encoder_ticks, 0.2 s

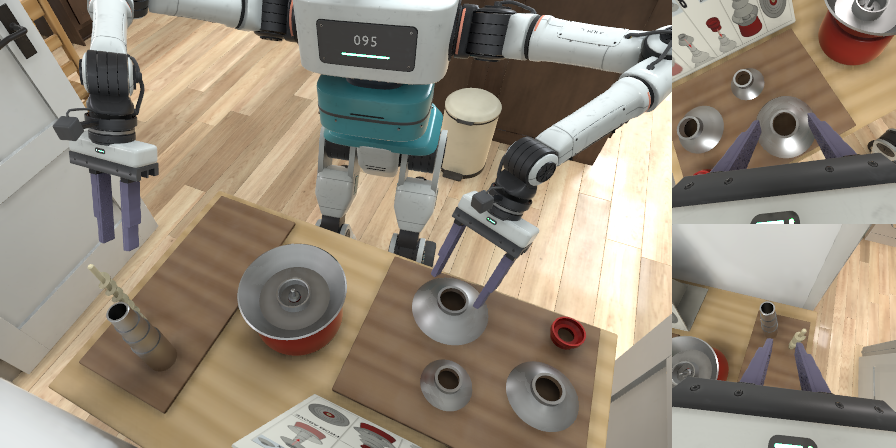R joints 125 42 -120 83 -85 65 -137, 646 -299 1037, 51 -5 -86, -9 -100 0, 40. L joints 116 67 -124 116 -95 50 -160, 501 262 878, 40 -24 -88, -50 -86 0, 84. Torso joints 300. Base. Camera 945 196 1587, -58 -22 -78, -28 96 -6
3474,2528,680,2987,1082,2788,494,40,3367,2806,636,3368,972,2617,227,84,300,0,0,2048

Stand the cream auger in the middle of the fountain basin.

3466,2544,680,2946,1085,2783,445,40,3367,2806,636,3368,972,2618,226,84,300,0,0,2048
